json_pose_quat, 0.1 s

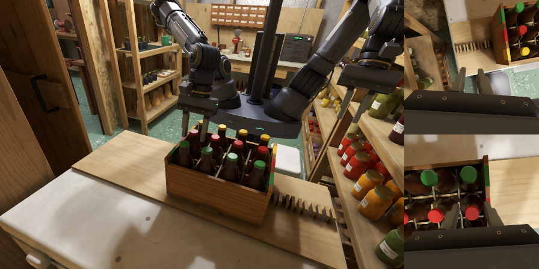R 519 -124 184, 26 0 -96, -1 -100 0, 49. L 422 269 295, 33 -9 -94, -27 -96 0, 23. Base. Camera 979 64 500, -80 -28 -53, -36 93 5
{"right": {"position": [0.519, -0.124, 0.184], "rotation": [0.000, 0.991, -0.003, 0.133], "gripper": 0.049}, "left": {"position": [0.422, 0.269, 0.295], "rotation": [0.025, 0.976, -0.134, 0.171], "gripper": 0.023}, "base": [0.000, 0.000, 0.000]}

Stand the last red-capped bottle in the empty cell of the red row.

{"right": {"position": [0.512, -0.127, 0.224], "rotation": [0.000, 0.991, -0.003, 0.132]}, "left": {"position": [0.422, 0.269, 0.296]}}
